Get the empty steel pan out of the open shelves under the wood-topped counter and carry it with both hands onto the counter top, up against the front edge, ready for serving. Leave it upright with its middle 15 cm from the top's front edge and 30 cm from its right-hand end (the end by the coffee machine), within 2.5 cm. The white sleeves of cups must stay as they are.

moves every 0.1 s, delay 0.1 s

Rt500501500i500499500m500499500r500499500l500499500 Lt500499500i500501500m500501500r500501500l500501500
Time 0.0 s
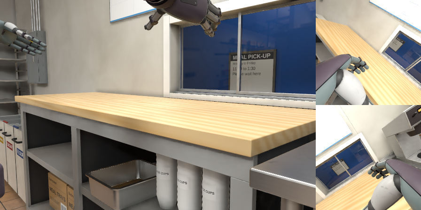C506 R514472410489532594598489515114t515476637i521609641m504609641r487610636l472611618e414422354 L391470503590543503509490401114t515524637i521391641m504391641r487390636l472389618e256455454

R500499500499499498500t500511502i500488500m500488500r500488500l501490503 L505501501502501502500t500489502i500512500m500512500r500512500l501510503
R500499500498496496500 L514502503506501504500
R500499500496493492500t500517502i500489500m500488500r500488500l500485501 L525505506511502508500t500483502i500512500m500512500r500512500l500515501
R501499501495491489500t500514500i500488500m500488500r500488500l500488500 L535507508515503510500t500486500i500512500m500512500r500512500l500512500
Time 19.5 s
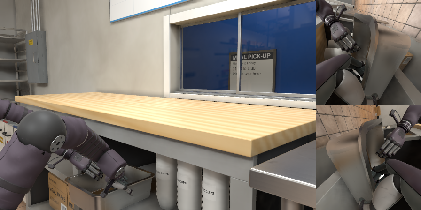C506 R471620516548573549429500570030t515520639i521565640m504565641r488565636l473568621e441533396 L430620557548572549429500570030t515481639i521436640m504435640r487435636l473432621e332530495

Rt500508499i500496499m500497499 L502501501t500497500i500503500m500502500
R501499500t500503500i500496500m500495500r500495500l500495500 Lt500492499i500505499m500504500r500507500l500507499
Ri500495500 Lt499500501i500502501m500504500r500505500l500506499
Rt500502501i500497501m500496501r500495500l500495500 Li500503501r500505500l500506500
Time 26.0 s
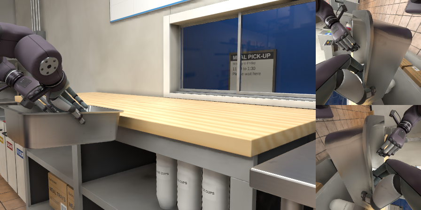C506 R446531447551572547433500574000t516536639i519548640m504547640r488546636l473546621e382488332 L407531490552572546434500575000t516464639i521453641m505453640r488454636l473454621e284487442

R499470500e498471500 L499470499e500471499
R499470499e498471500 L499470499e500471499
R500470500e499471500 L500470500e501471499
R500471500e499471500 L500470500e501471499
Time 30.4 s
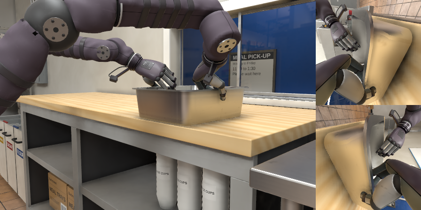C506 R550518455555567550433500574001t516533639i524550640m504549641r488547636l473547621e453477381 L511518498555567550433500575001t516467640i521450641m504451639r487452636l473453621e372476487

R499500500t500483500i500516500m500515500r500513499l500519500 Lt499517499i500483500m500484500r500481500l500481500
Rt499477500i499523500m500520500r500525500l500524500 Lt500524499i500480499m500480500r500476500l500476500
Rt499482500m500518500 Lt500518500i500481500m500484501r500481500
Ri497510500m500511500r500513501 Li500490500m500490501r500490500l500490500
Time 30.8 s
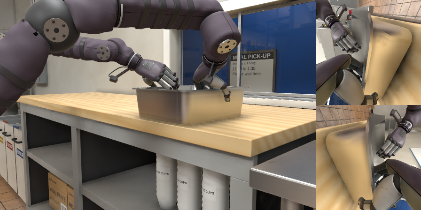C506 R550518455555567550433500574043t515512639i524571640m504569641r488570636l473571621e453478381 L511518498555567550433500574042t515488639i520430640m504431640r487429636l473429621e372476487

Rr500504500l500506500 Li501496500m500495501l500494500
hold
R498498500
R497498501 L498498500
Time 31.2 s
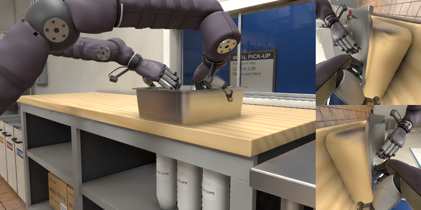C506 R550518455555567550433500574048t515510639i521574640m504573641r488574636l473576621e453478381 L511518498555567550433500574048t515490640i521426640m504427641r487426636l473423621e372476487

hold
hold
L498499500
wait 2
R493491494t500493500i500507500m500508500r500508500l500508500 L492492496t500507500i500493500m500492500r500492500l500492500
R488484487 L485484491
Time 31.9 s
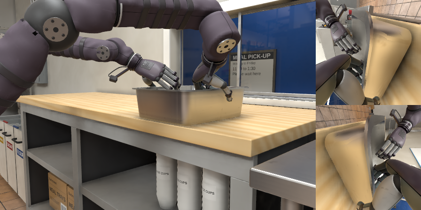C506 R549518455555567550433500574051t515509639i521575640m504575641r488575636l473578621e453477381 L511518498555567550433500574051t515491640i521425640m504425641r487425636l473422621e372476487

R481474479t500494500 L476475485m500494500
R476469474 L470471481
R474469469501500499500 L464469480501500499500
R472470463502500498500 L459470478502500498500
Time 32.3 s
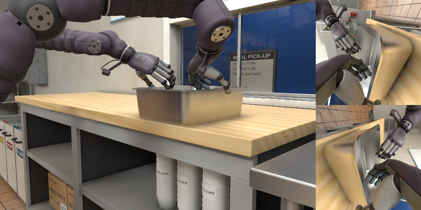C506 R543510448556566550433500574063t515503640i521581640m504581641r488582636l473584621e446472375 L503510493555567550433500574062t515496640i521420640m504419641r487418636l473416621e364470484

R469470454503500496500 L450470476503500496500
R466471447504500495500 L442471475504500495500
R465472444505500494500 L438472475505500494500
R467474446505500495500 L440475476505500494500
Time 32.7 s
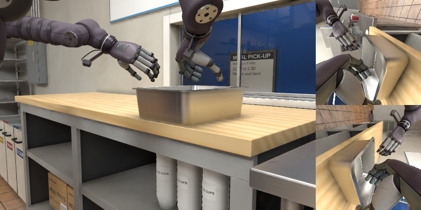C506 R534501433559561552433500575063t515503639i521581640m504581641r488582636l473584621e434465364 L487500485559562553433500574062t515497640i521420640m504419641r487418636l473416621e346461478

R472479455505499495500 L450480480504500495500
R479484465 L461485485503500496500
R486490479502499498500 L476491491
R493494489501500499500 L487495496
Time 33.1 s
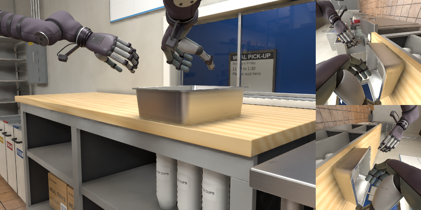C506 R527495420561556556433500574063t515503639i521581640m504581641r488582636l473584621e424462358 L474495480562556555433500575062t515497640i521420640m504419641r487418636l473416621e331458473

hold
hold
hold
hold
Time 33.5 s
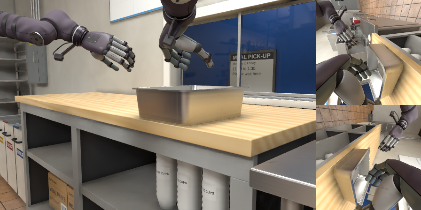C506 R527494419562556556433500574063t515503639i521581640m504581641r488582636l473584621e423461357 L473494480562556555433500575062t515497640i521420640m504419641r487418636l473416621e330457473

hold
hold
hold
hold
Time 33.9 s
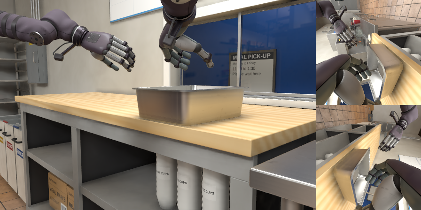C506 R527494419562556556433500574063t515503639i521581640m504581641r488582636l473584621e423461357 L473494480562556555433500575062t515497640i521420640m504419641r487418636l473416621e330457473

hold
hold
hold
hold
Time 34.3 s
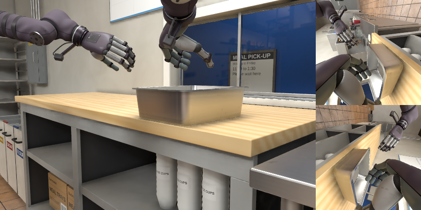C506 R527494419562556556433500574063t515503639i521581640m504581641r488582636l473584621e423461357 L473494480562556555433500575062t515497640i521420640m504419641r487418636l473416621e330457473

done
